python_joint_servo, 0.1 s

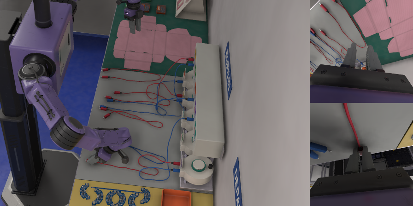R joints 96 57 43 111 -47 -85 -110, 286 -274 819, -57 5 -82, -9 -100 0, 11. L joints 150 107 42 126 -53 -120 26, 387 400 1032, 13 -11 -98, 64 77 0, 27. Torso joints 799. Base. Camera 500 -1442 2329, 1 72 -70, 99 7 9
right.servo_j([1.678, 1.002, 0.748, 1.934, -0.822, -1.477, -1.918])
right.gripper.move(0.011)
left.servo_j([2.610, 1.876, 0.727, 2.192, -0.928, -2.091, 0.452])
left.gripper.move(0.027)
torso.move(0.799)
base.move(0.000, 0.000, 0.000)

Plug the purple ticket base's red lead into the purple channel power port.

right.servo_j([1.673, 1.056, 0.809, 1.971, -0.813, -1.559, -1.863])
right.gripper.move(0.000)
left.servo_j([2.610, 1.880, 0.723, 2.193, -0.936, -2.087, 0.449])
torso.move(0.801)
base.move(0.000, 0.000, 0.001)
